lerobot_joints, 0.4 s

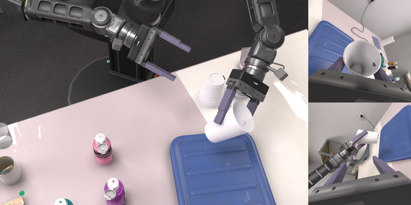R joints 4 81 69 109 31 -19 123, 366 391 1028, 11 98 -19, 54 -22 -81, 86. L joints -66 -21 -116 102 44 37 119, 486 584 981, 85 -11 -52, 27 -76 60, 76. Torso joints 508. Camera 1019 535 1753, -55 -18 -81, -36 93 4
{"right_j1.pos": 4.2, "right_j2.pos": 80.7, "right_j3.pos": 68.9, "right_j4.pos": 108.8, "right_j5.pos": 31.2, "right_j6.pos": -19.2, "right_j7.pos": 123.4, "right_grip.pos": 78, "left_j1.pos": -66.1, "left_j2.pos": -20.6, "left_j3.pos": -116.1, "left_j4.pos": 101.5, "left_j5.pos": 43.9, "left_j6.pos": 37.0, "left_j7.pos": 119.3, "left_grip.pos": 69, "t1.pos": 507.6}

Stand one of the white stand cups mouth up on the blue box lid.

{"right_j1.pos": -6.3, "right_j2.pos": 73.7, "right_j3.pos": 62.3, "right_j4.pos": 106.7, "right_j5.pos": 32.3, "right_j6.pos": -18.2, "right_j7.pos": 117.0, "right_grip.pos": 78, "left_j1.pos": -75.2, "left_j2.pos": -28.0, "left_j3.pos": -123.9, "left_j4.pos": 94.9, "left_j5.pos": 30.2, "left_j6.pos": 29.7, "left_j7.pos": 112.6, "left_grip.pos": 67, "t1.pos": 507.6}
